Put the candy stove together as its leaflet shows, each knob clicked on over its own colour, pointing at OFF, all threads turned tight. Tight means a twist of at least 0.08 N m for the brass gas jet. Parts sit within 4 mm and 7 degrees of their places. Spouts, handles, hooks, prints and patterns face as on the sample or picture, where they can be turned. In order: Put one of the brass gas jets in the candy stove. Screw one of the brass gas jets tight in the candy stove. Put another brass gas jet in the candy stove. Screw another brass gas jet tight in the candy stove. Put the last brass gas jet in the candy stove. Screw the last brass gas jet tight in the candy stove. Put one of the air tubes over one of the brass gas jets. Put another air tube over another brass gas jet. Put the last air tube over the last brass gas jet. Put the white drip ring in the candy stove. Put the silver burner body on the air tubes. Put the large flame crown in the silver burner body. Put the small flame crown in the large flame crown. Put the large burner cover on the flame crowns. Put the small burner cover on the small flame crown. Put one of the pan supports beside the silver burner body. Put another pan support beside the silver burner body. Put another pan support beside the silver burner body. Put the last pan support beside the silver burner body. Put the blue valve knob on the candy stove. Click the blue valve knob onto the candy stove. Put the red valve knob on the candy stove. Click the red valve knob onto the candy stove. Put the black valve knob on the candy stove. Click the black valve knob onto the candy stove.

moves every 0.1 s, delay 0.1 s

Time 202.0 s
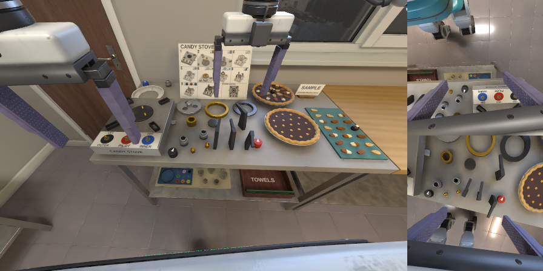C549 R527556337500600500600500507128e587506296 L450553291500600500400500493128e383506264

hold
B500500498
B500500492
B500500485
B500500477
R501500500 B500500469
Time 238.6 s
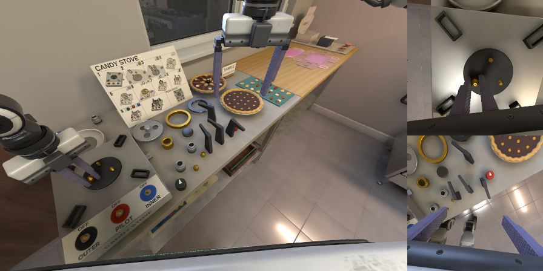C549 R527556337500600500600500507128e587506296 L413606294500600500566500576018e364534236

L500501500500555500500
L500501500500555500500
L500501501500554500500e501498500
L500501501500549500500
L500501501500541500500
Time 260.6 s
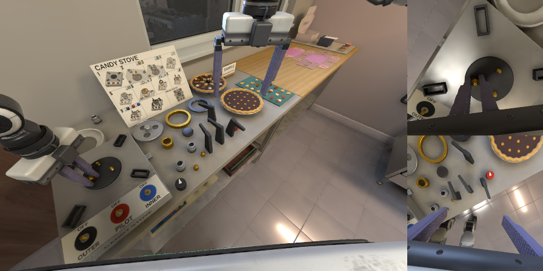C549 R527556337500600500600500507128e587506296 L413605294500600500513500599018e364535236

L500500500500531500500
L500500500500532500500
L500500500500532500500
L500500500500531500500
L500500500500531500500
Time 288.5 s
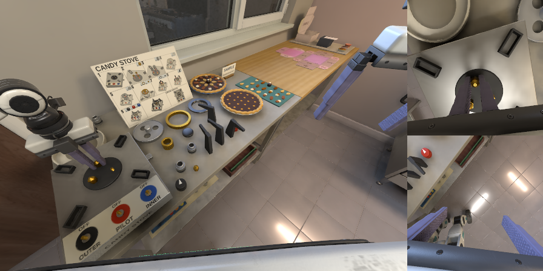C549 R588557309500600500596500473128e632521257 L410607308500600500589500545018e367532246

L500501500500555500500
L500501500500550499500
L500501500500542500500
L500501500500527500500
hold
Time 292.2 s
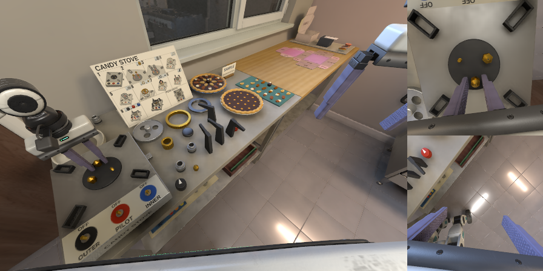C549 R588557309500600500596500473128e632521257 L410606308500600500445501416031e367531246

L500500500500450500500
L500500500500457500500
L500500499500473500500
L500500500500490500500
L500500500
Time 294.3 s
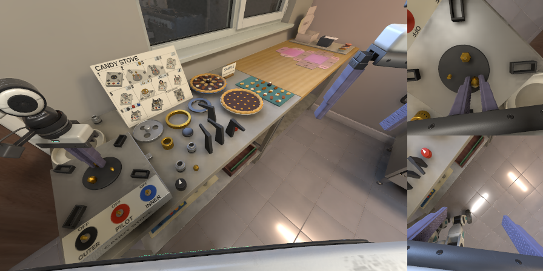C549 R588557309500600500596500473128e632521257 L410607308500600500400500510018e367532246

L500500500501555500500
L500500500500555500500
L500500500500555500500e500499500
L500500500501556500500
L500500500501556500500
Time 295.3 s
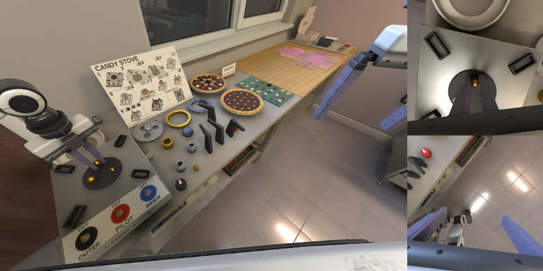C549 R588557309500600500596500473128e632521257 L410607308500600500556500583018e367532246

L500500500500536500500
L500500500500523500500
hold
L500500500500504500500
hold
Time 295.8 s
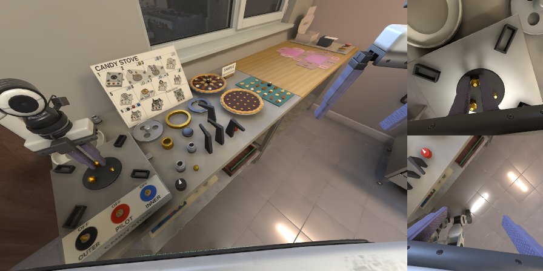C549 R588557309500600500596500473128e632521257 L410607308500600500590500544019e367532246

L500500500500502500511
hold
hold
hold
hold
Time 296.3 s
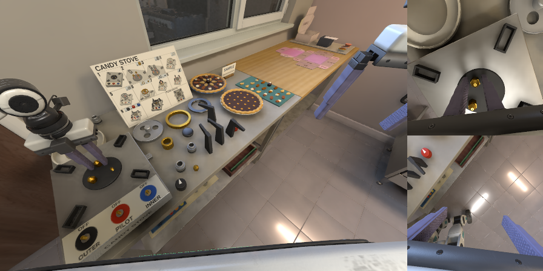C549 R588557309500600500596500473128e632521257 L410607308500600500590500543030e367532246

hold
L500488500e500495499
L503477500500498500500e500491499
L514473500500487500500e503488506
L527477501500474500505
L539488502500467500500
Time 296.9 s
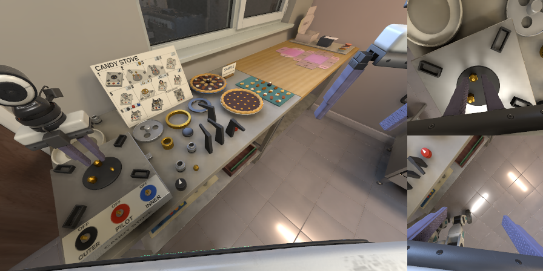C549 R588557309500600500596500473128e632521257 L412599308500600500587500550030e368529247

L548499503500465500500
L552504503500464499500
R500500500 L552505503500463499500
L551505503499463499500e526491536
L552505503500463499500e531490536
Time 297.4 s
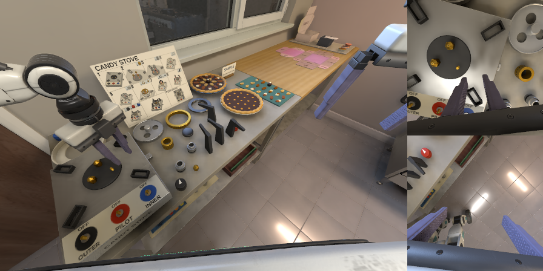C549 R588557309500600500596500473128e632521257 L438597309500600501538499592035e377525265

L552505503500463500500
L551505503500463500500
L551504503500463499500
L551504503500463499500e541496527
L552505503500463499500e543494524
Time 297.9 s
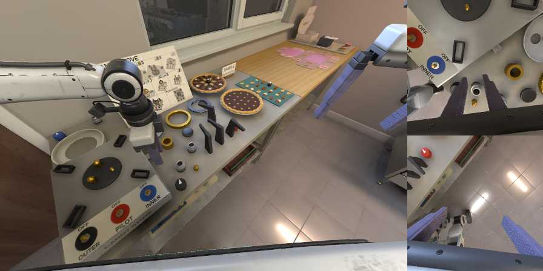C549 R588557309500600500596500473128e632521257 L466600311500600500470500595035e397522284

L551507503501463499500
L544516503501464499500
L535525502500467499500
L521527501500474499500
L508523501500482499500
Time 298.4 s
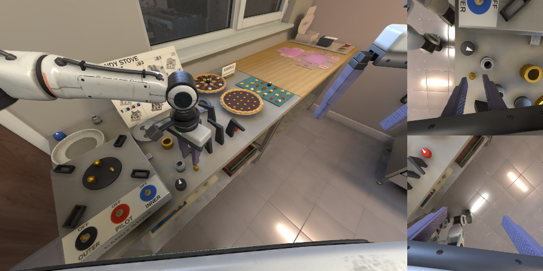C549 R588557309500600500596500473128e632521257 L491607312500600500417500556035e420523295

L502512500500490499500
L500504500
hold
hold
L499507501500502501500
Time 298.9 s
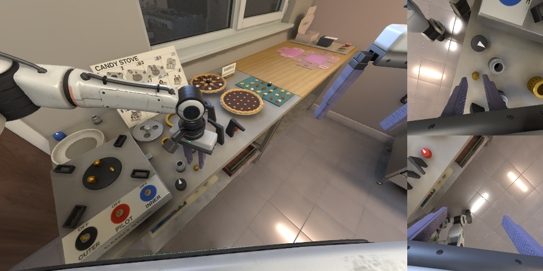C549 R588557309500600500596500473128e632521257 L493613312501600500409500541035e422526296

L498514502500503501500
L499518501e502505501
L500518500501501500500e502505501
L500515500501501500500
L500511500
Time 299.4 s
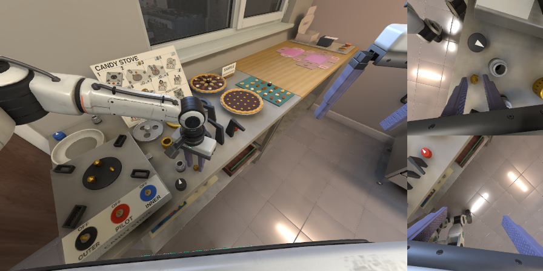C549 R588557309500600500596500473128e632521257 L493621313500600501410499544035e424529297

hold
L500502500
L500500500500500500465
hold
hold
hold
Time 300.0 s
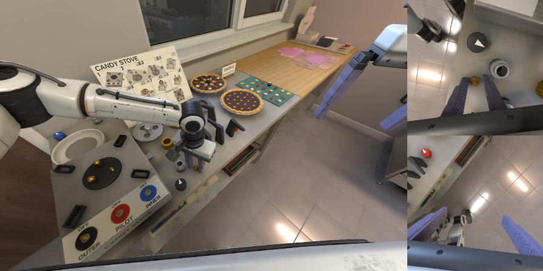C549 R588557309500600500596500473128e632521257 L493623313500600501410499544030e424531297

hold
hold
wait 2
L500489500500496500500
L499477500500491500500
L493466499500480500500
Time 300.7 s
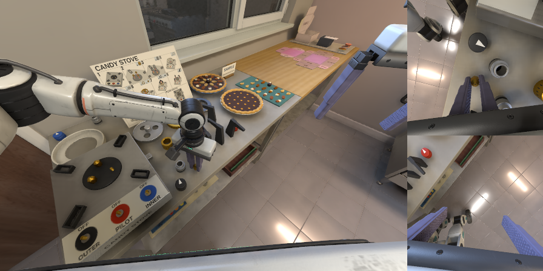C549 R588557309500600500596500473128e632521257 L493620313500600501408499540018e424530297

L485460497499468500500e483476492
L472464496499463500500e472475487
L462473495500462500500e465481483
L455483494500461500500e459487479
L451490493499461500500e459491476
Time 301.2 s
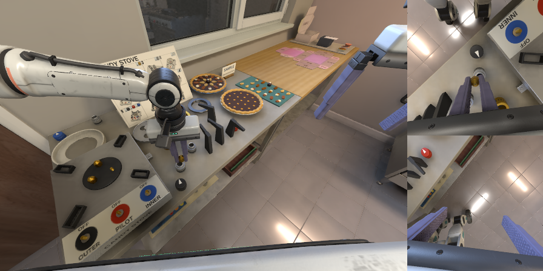C549 R588557309500600500596500473128e632521257 L479603311500600501402500479018e411519291

L450493493499462500500
L451493493499462501500
L451493493499462501500
L451493493499462501500
L451493493500461501500e468500463
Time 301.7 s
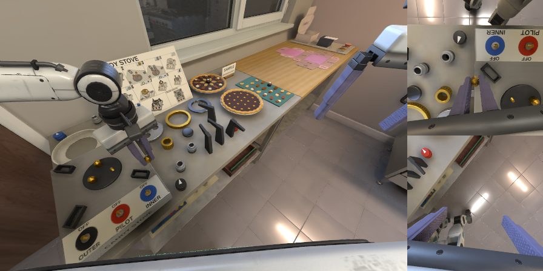C549 R588557309500600500596500473128e632521257 L452599307500600500441500419018e388517275

L451493493500462501500e471501462
L452494493499463501500e473505462
L455496494499465501500e479507466
L469503495500473501500
L483509497500482501500
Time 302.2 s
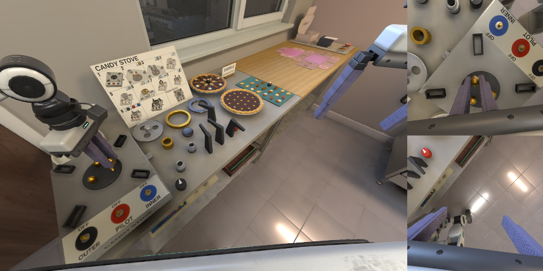C549 R588557309500600500596500473128e632521257 L427596304500600499507499400018e373519254

L493507499500491501500
hold
L500500500500500500500
hold
L500501501
L500506501
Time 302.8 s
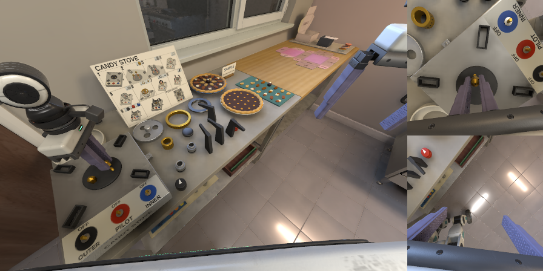C549 R588557309500600500596500473128e632521257 L424598303500600499519499402018e371521251

L500512500
L500514500
L501512500
L500510500
L500508500
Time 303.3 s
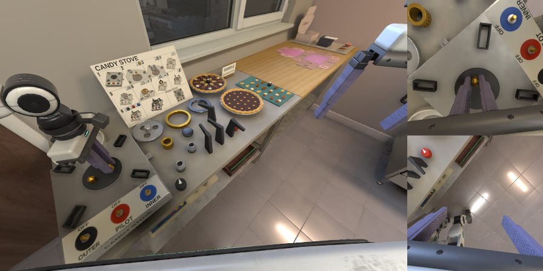C549 R588557309500600500596500473128e632521257 L424603303500600499519499402018e371522252

L500505500
hold
hold
L500503500500517500500
L500503500500535500500e500499500
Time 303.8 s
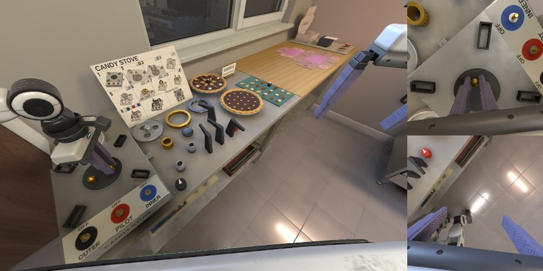C549 R588557309500600500596500473128e632521257 L423605303500600499515499401018e371523253

L500503500500546499500
L500503500500553499500
L500503500500556499500e500501500
L500503500500556499500
L500503500500555499500
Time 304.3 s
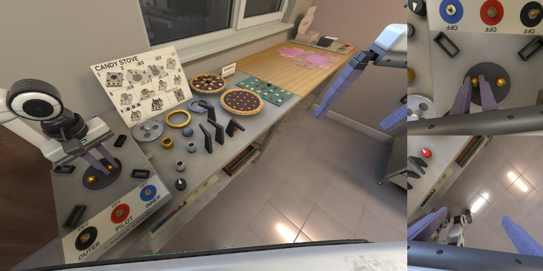C549 R588557309500600500596500473128e632521257 L423605303500600500430500428018e370523252

L500503500499555499500
L500503500499556500500e501500502
L500503500500556499500
L500503500499556499500
L500503500499556500500e501499502
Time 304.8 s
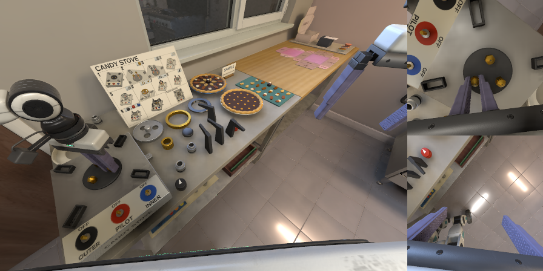C549 R588557309500600500596500473128e632521257 L423605303500600500403500523018e370524252

L500503500500556500500
L500503500500556500500
L500503500499556499500
L500503500499556499500e501500502
L500503500500556500500
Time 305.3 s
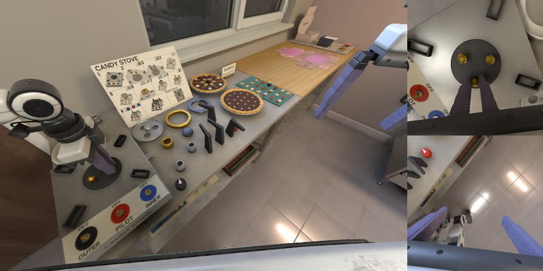C549 R588557309500600500596500473128e632521257 L424605303500600499472500596018e370525252

L500502500500556499500
L500502500499556499500
L500502500500555500500e501500501
L500502500500555499500
L500502500499556499500
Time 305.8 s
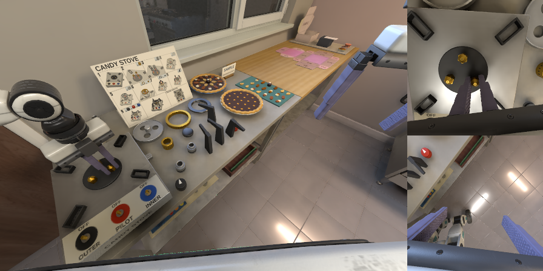C549 R588557309500600500596500473128e632521257 L424605303500600500568500573018e370525252

L500502500500556500500e500499500
L500502501500556500500
L500502501499556500500
L500502501500555499500
L500502500500547499500e500499499
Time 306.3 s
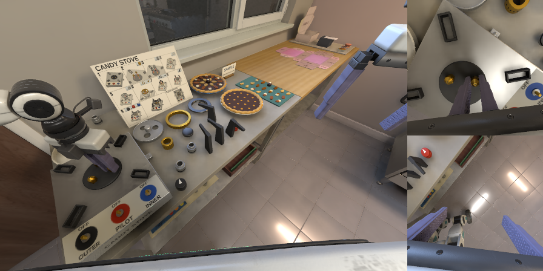C549 R588557309500600500596500473128e632521257 L424605303500600500598500478018e370526253

L500502500499537500500
L500502501499521500500
hold
hold
L500500500500500500500
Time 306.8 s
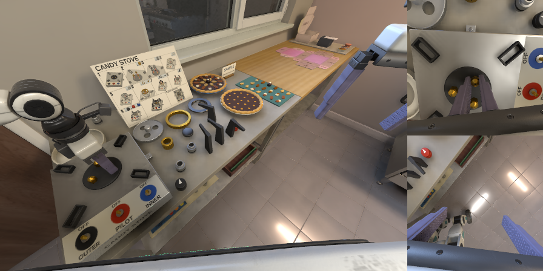C549 R588557309500600500596500473128e632521257 L423605303499600500579500438018e370525253

hold
hold
hold
L500500501500500500513
hold
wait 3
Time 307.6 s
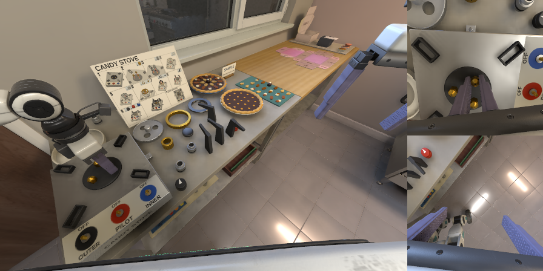C549 R588557309500600500596500473128e632521257 L424605303499600500579500438018e370525252

hold
L500500499500499500500
L500501499500485500500
L500502500500467500500
L500502500500454500500
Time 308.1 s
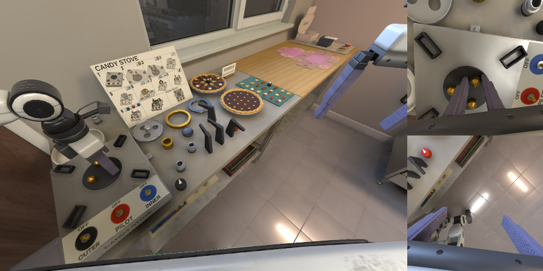C549 R588557309500600500596500473128e632521257 L424606303500600500591500459031e370526252

L500500500500448500500e501498501
L500500500500446500500
L500500500500445500500
L500500500500445500500e501497500
L500500500500445501500
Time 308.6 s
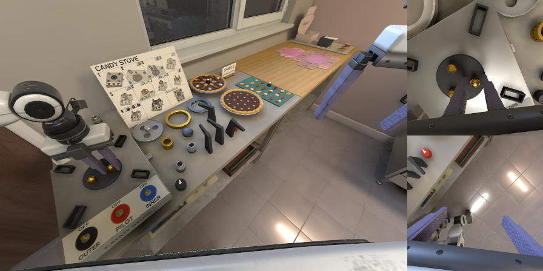C549 R588557309500600500596500473128e632521257 L424606303500600499588500547031e370526252

L500500500500445501500
L500500500500445500500
L500500500500445500500e500499500
L500500500500445501500
L500500500500445501500
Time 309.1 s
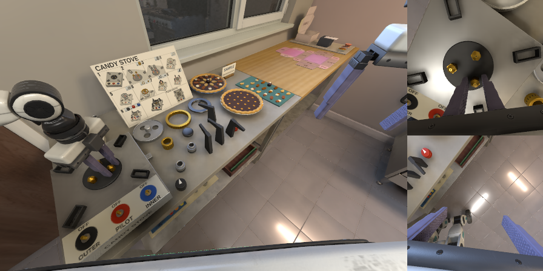C549 R588557309500600500596500473128e632521257 L424606303500600499504501600031e370525252

L500500500500445500500e501497500
L500500500500444500500
L500500500500444500500
L500500500500445500500
L500500500500445501500e501498502
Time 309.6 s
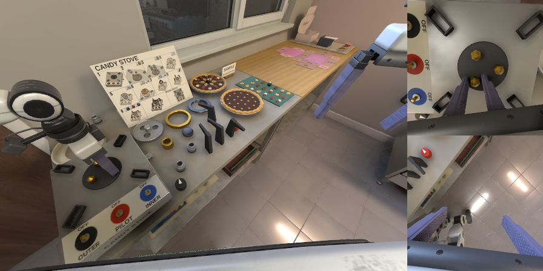C549 R588556309500600500596500473128e632521257 L424606303500600499415500553031e370524252

L500500500500445501500
L500500500500445500500e501497500
L500501500500445500500
L500500500500445500500
L500500500500445500500e500499500
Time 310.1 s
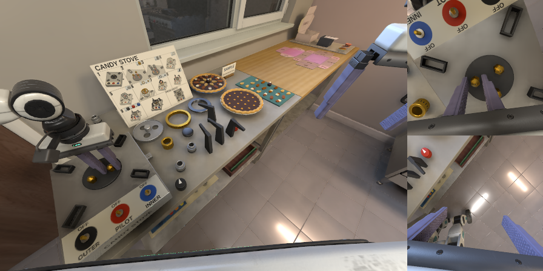C549 R588556309500600500596500473128e632521257 L424606303500600499411499454031e371523253

L500500500500445500500
L500500500500450501500
L500500500500457501500e501497501
L500500500500473500500
L500500500500490500500
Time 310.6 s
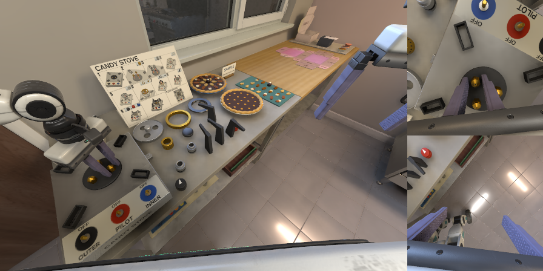C549 R588557309500600500596500473128e632521257 L424606303499600499481499402031e371523253

L500500500
L500500500500500500469
hold
hold
hold
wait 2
